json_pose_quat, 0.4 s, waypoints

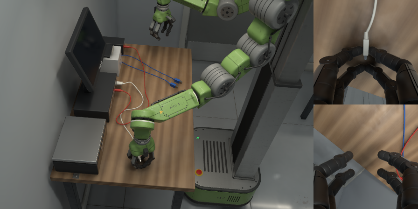R 436 -259 126, 0 0 -100, 70 71 0, 41, tips 19 -29 147, 18 29 146, -18 29 146, -18 -29 146. L 465 453 16, 0 0 -100, -90 -44 0, 7, tips 18 11 147, 18 -12 147, -18 -8 147, -18 5 147. Base. Camera 419 1145 1086, 0 -69 -73, -100 -7 6
{"right": {"position": [0.436, -0.259, 0.126], "rotation": [0.002, -0.379, -0.925, 0.001], "gripper": 0.041, "thumb": [0.019, -0.029, 0.147], "index": [0.018, 0.029, 0.146], "middle": [-0.018, 0.029, 0.146], "ring": [-0.018, -0.029, 0.146]}, "left": {"position": [0.465, 0.453, 0.016], "rotation": [0.002, 0.847, -0.531, 0.001], "gripper": 0.007, "thumb": [0.018, 0.011, 0.147], "index": [0.018, -0.012, 0.147], "middle": [-0.018, -0.008, 0.147], "ring": [-0.018, 0.005, 0.147]}, "base": [0.000, 0.000, 0.000]}

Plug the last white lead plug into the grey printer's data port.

{"right": {"position": [0.435, -0.260, 0.127], "rotation": [0.002, -0.378, -0.926, -0.001], "gripper": 0.042, "thumb": [0.019, -0.028, 0.147]}, "left": {"position": [0.465, 0.453, 0.036], "rotation": [0.000, 0.847, -0.531, -0.005], "gripper": 0.000, "thumb": [0.018, -0.004, 0.140], "index": [0.018, 0.010, 0.136], "middle": [-0.018, 0.011, 0.136], "ring": [-0.018, -0.016, 0.135]}}
